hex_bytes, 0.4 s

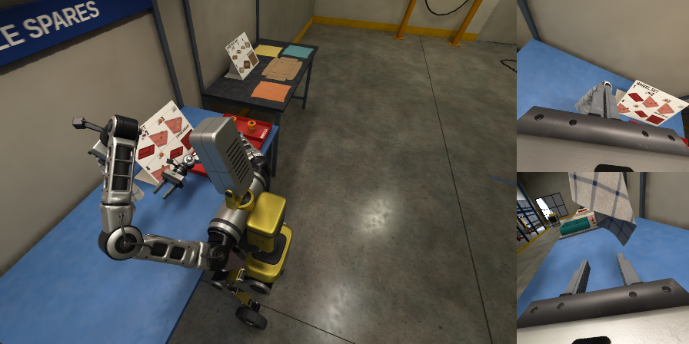R -451 876 665, -50 15 -85, -86 0 50, 50. L -503 508 559, -74 61 28, 24 -14 96, 2. Base. Camera 1005, 0 74 68, 100 0 0

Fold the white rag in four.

7F682784E80B8028068CB83383F7CF7FA80F7FDF7F800800800
